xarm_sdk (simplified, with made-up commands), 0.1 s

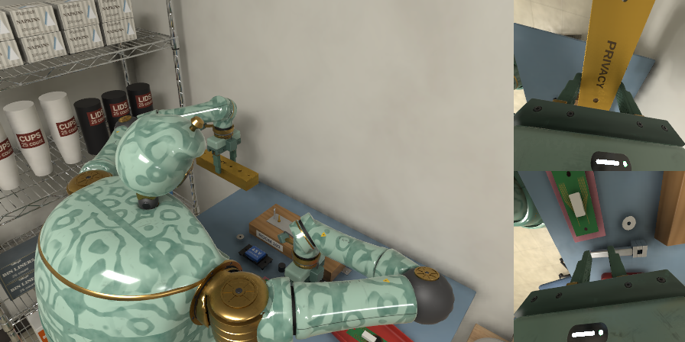R 359 -179 910, -1 -1 -100, 100 3 -1, 30. L 539 286 1024, 0 1 -100, 100 0 0, 60. Base. Camera -195 -528 1714, 62 56 -55, 67 -74 -1
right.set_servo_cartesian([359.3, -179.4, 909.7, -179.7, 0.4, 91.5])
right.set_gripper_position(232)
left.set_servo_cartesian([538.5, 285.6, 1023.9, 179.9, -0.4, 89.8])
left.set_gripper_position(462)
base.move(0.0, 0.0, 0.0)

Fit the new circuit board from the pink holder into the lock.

right.set_servo_cartesian([350.3, -128.5, 907.1, -179.6, -0.1, 92.5])
left.set_servo_cartesian([538.4, 285.9, 1025.0, 179.8, -0.4, 89.9])
left.set_gripper_position(382)
base.move(0.0, -0.1, 0.0)
